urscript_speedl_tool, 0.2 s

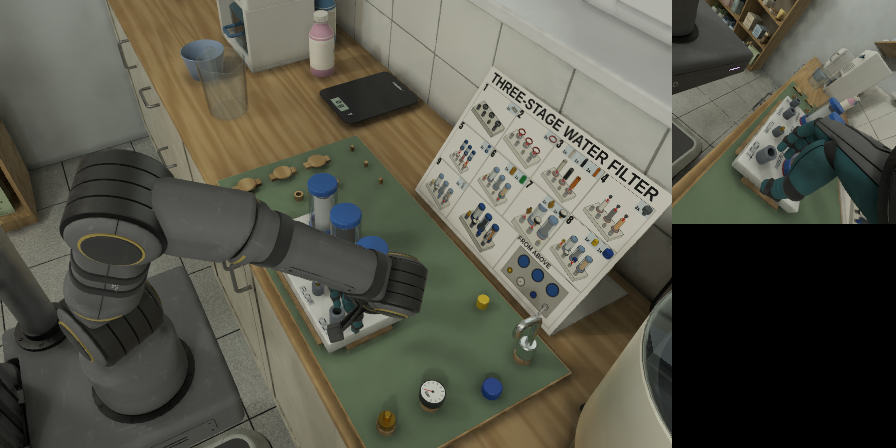R 13 699 478, 0 100 -1, -41 1 91, 40, tips 12 13 105, 18 65 105, 3 65 105. Base. Camera 822, 0 72 69, 100 1 0

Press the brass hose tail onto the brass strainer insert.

speedl(in_tool([-0.017, -0.199, 0.027, 0.00, 0.00, 1.15]), a=5)
rq_move(129)
set_thumb([0.000, 0.000, 0.000])
set_index([0.000, 0.000, 0.000])
set_middle([0.000, 0.000, 0.000])
set_base([0.000, 0.000, 0.00])
